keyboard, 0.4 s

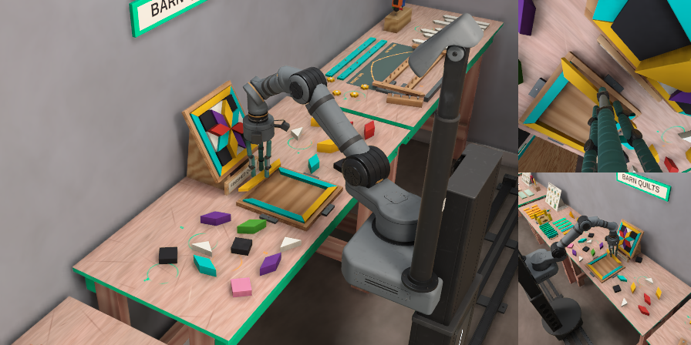R 5 1302 1965, 4 100 -2, -80 4 59, 35. Base. Camera 1377, 0 55 83, 100 0 0

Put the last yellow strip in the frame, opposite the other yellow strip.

> d2 f3 w1 q1 x5
